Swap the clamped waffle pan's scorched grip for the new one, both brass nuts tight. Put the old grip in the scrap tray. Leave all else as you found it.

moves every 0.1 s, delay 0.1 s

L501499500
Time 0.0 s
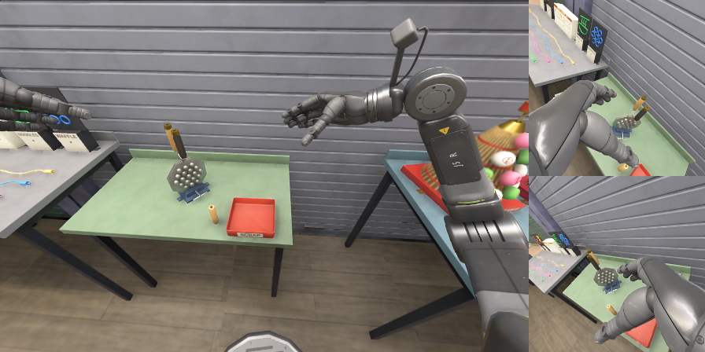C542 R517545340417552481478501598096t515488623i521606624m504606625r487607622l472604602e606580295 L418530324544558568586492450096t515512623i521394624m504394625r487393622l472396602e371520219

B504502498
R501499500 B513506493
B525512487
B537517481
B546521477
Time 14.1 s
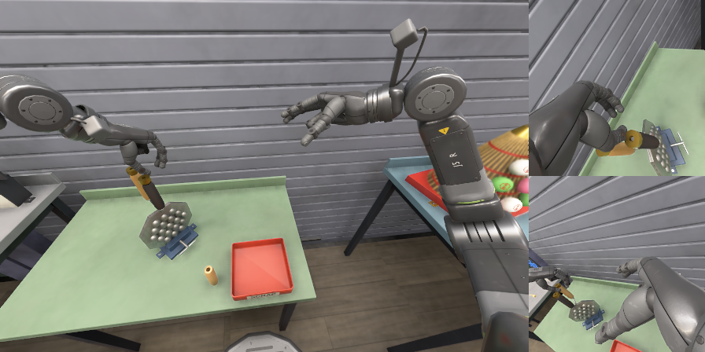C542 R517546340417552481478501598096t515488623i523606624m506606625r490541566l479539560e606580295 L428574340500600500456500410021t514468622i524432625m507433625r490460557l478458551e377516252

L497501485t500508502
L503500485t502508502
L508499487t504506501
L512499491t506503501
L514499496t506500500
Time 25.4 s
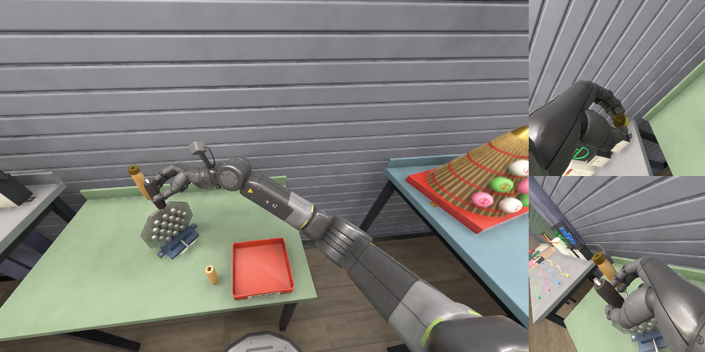C542 R429589332421541454450500587028t515526624i524570625m506569625r490540566l479539559e548600304 L361549310471591529501530405017t516469623i524436625m506438625r490457556l478458550e365571225

Rt500500501i500499500m500499500r499500500l500500501
R501499499t500503500i500498500m500497500r500500499l500500499
Rt500509498i500496499m500496499r500500497l500501498
Rt501515495i499491498m500492497r500500497l501500497
Rt501513496r500500497l501501497
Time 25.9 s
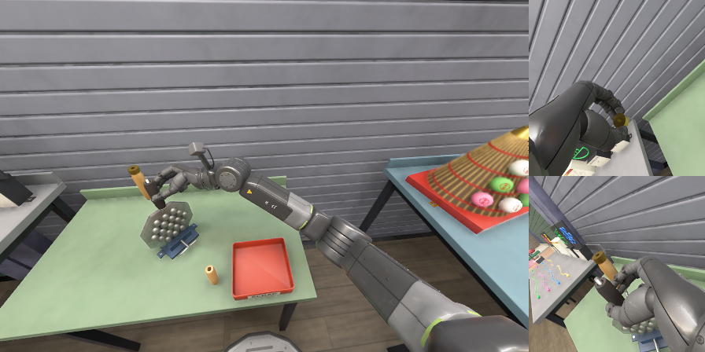C542 R429589332421541454450500587020t515531623i523566625m506566624r490540563l479539557e547600303 L361549310471591529500530405017t516469623i524436625m506438625r490457556l478458550e365571225

Rm500493498r500500497
Rl500501498
Rt501513496r500500497l500500498
Rl500500498
Rr500501497l500501498
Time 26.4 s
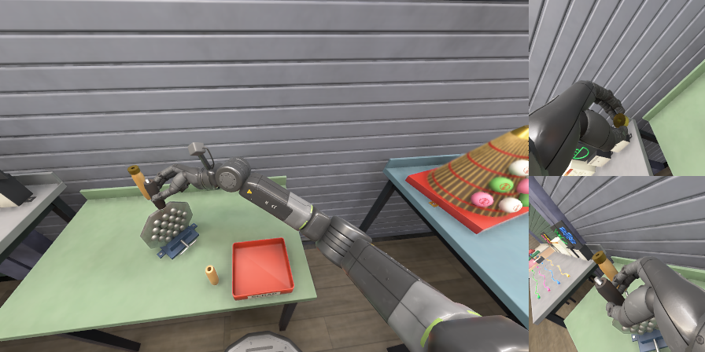C542 R429589332421541454450500587020t515531623i523566625m506565624r490540559l479540554e547600303 L361549310471591529501530405017t516469623i524436625m506438625r490457556l478458550e365571225

R501493500
R501484500
R501472499r499501499l500501499
R502463499
R501456500
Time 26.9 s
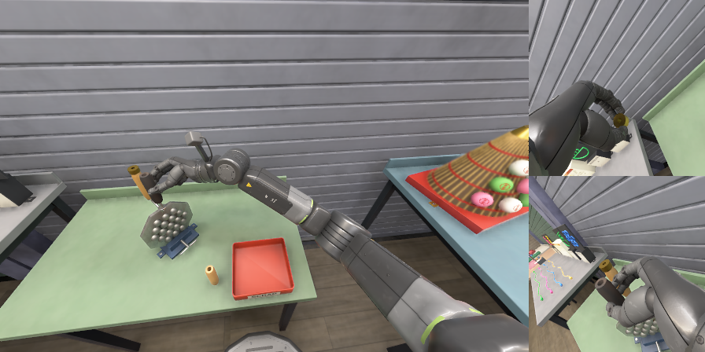C542 R429579332421541455450500587020t515530623i523566625m506565624r490542556l478542551e546595306 L361549310471591529501530405017t516469623i524436625m506438625r490457556l478458550e365571225

R501454500e490476511
R503454499e491476510
R506455497e494476509
R518466493501500499500e512477510
R536482487502500498500e534485509
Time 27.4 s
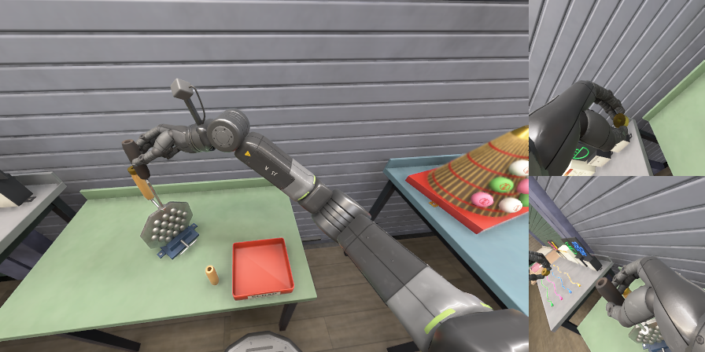C542 R431558332421541454450500587020t515530623i523566625m506565624r490542556l478542551e544585311 L361549310471591529501530405017t516469623i524436625m506438625r490457556l478458550e365571225

R543501486504501494500
R538515486506501488500
R529523488508501484500
R524526489509502483500
R523527490510502482500
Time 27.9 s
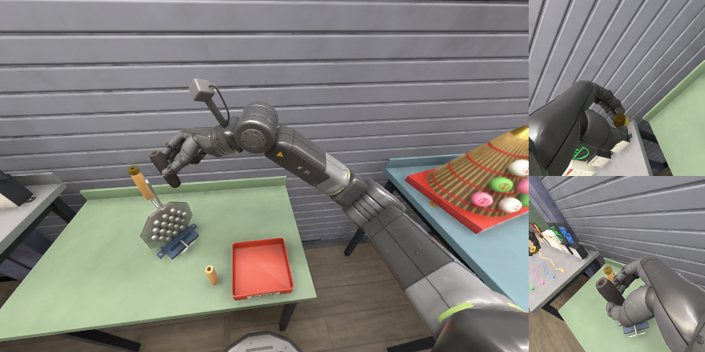C542 R449564326429559462452500588020t515531623i523566625m506565624r490542556l478542551e560580314 L361549310471591529500530405017t516469623i524436625m506438625r490457556l478458550e364571225

R524526490510502482500
R524526490509501482500
R523526490509501482500
R523525490509502483500
R522525490508502483500
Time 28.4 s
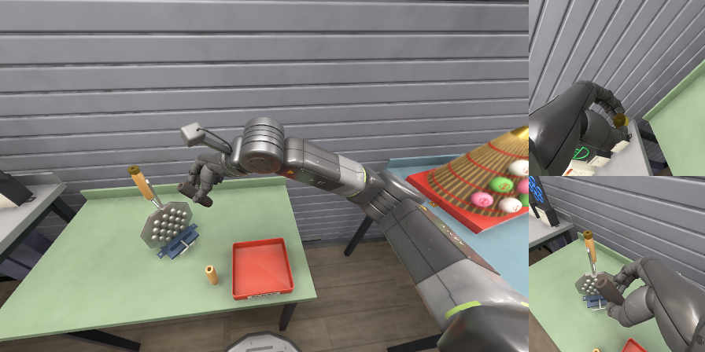C542 R462579321452584476456500590020t515531623i523566625m506565624r490542556l478542551e568574314 L361549310471591529500530405017t516469623i524436625m506438625r490457556l478458550e364571225

R523526490508502482500
R523527490508502482500
R523527490508502482500
R522527490508502482500
R522527490508502482500e490497502
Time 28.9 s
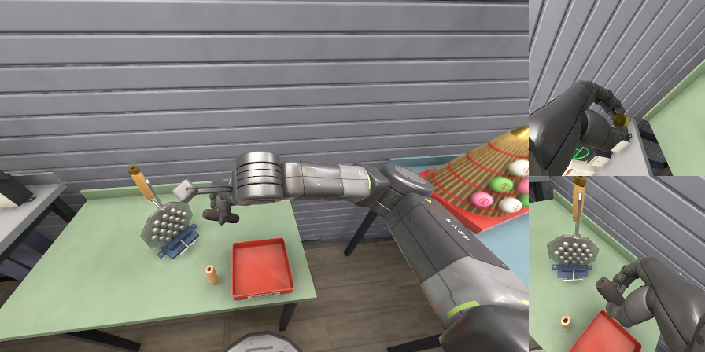C542 R476596316484599493460500592020t515531623i523566625m506565624r490542556l478542551e569569315 L361549310471591529501530405017t516469623i524436625m506438625r490457556l478458550e364571225

R522528490508502482500e489496502
R522528490507502481500e488485504
R522527490507501481500e485474505
R522529490507502482500t502513497m499493498r500501499e480472504
R522530490507502482500e475474503
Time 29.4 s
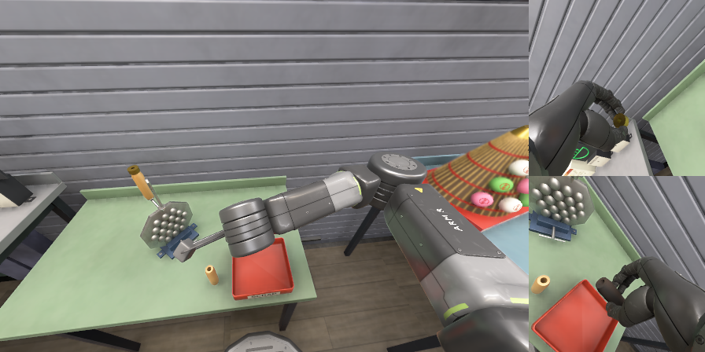C542 R487610312514599506462500593020t515531623i523566625m506565624r490542556l478542551e564563317 L361549310471591529501530405017t516469623i524436625m506438625r490457556l478458550e364571225

R520534491507502483500e471480502
R518542493505501486500e474499500
R512541496503501491500
R506534497
R503521499501500498500
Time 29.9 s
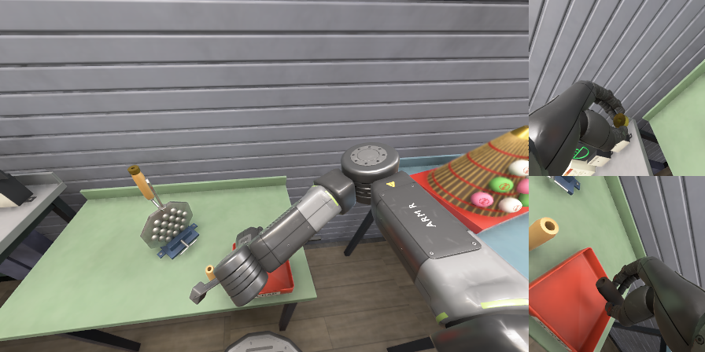C542 R497630309538591514465500594020t516530624i523566625m505565625r490543556l478542551e553559317 L361549310471591529501530405017t516469623i524436625m506438625r490457556l478458550e365571225

R501509499
R500502499500500500500
hold
R501499500
Rt500513496
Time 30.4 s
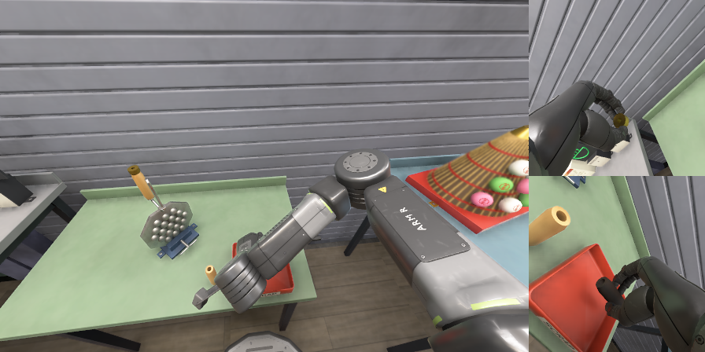C542 R497634309539591514465500594020t516530624i523566625m505565625r490543556l478542551e551562317 L361549310471591529500530405017t516469623i524436625m506438625r490457556l478458550e364571225

R501500500
R501507500
R501516500
R501524500
R501527500500500501500
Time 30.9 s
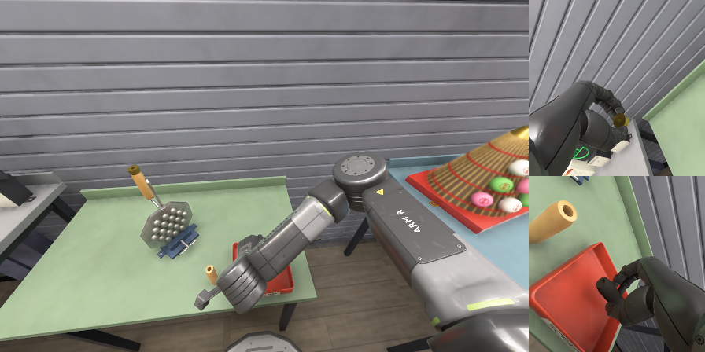C542 R497639309539591514465500594020t516530624i523566625m505565625r490543556l478542551e550564317 L361549310471591529501530405017t516469623i524436625m506438625r490457556l478458550e364571225

R501523500
R501517500
R500513500
R500509500500500500500 Lt501485496i498511496
R501505499
